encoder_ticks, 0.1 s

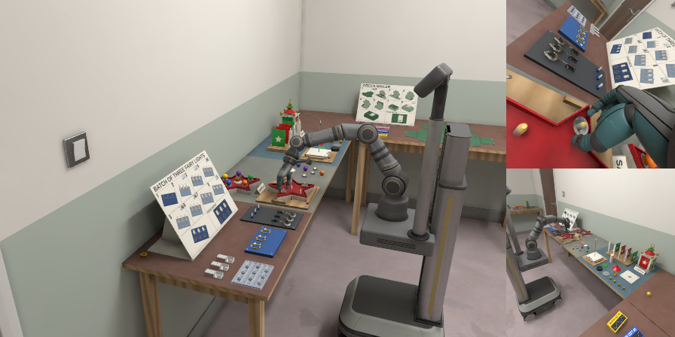R joints 9 27 22 82 26 54 -69, 536 163 840, 0 0 -100, 40 92 0, 23, tips 12 15 105, 12 64 105, 5 36 62. Torso joints 350. Base. Camera 26 1868 1640, 34 -87 -37, -93 -36 -1
2145,2356,2297,2986,2343,2657,1259,23,12,15,105,12,64,105,5,36,62,350,0,0,2048

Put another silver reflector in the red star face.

2189,2327,2292,2954,2351,2739,1241,24,12,14,105,12,65,105,5,36,62,350,0,0,2048
